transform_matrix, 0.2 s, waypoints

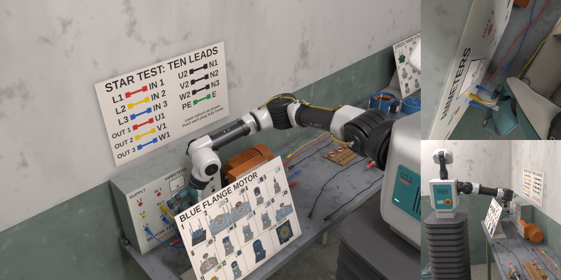R 445 -551 165, 89 -13 -45, -46 -10 -88, 10, tips 17 29 106, 17 65 108, 7 43 74, -10 41 64, -22 40 58. Base. Camera 697 383 1004, -35 -78 -52, -88 46 -9
matrix: -0.071 -0.459 0.885 0.445 -0.987 -0.098 -0.129 -0.551 0.146 -0.883 -0.446 0.165; gripper: 0.010; thumb: 0.017 0.029 0.106; index: 0.017 0.065 0.108; middle: 0.007 0.043 0.074; ring: -0.010 0.041 0.064; little: -0.022 0.040 0.058
base: 0.000 0.000 0.000

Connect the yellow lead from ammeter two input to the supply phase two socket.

matrix: -0.061 -0.457 0.887 0.444 -0.986 -0.109 -0.124 -0.548 0.154 -0.882 -0.444 0.166; gripper: 0.011; middle: 0.007 0.044 0.073; ring: -0.010 0.041 0.066; little: -0.021 0.039 0.060
base: 0.001 0.000 0.000
